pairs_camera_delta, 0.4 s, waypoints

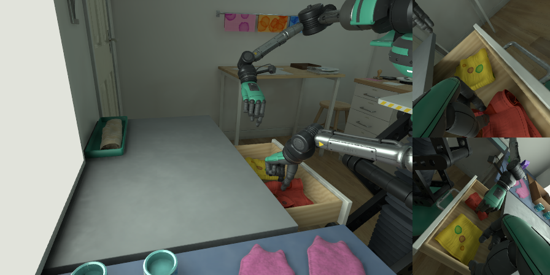R 177 -62 915, -3 92 39, 22 39 -90, 22, tips 15 22 124, 15 73 126, 7 44 74, -10 40 66, -21 39 59. L 230 144 764, -1 93 36, 23 35 -91, 0, tips 15 -38 124, 17 -53 125, 7 -45 63, -10 -43 56, -22 -42 51. Base. Camera 1089, 2 -92 -39

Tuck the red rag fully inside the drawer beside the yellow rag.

R: position x=+0 y=+0 z=+0 grip=-1 thumb thumb_x=+0 thumb_y=+0 thumb_z=+0 index index_x=+0 index_y=+0 index_z=+0 middle middle_x=+0 middle_y=+0 middle_z=+0 ring ring_x=+0 ring_y=+0 ring_z=+0 little little_x=+0 little_y=+0 little_z=+0 | L: position x=+0 y=+0 z=-2 rotation rx=-0.3 ry=+0.2 rz=-0.4 grip=+1 thumb thumb_x=+4 thumb_y=-27 thumb_z=-12 index index_x=+5 index_y=+26 index_z=-14 middle middle_x=+0 middle_y=+0 middle_z=+0 ring ring_x=+0 ring_y=+0 ring_z=+0 little little_x=+0 little_y=+0 little_z=+0 | base forward=+0 left=+0 turn_left=+0.0
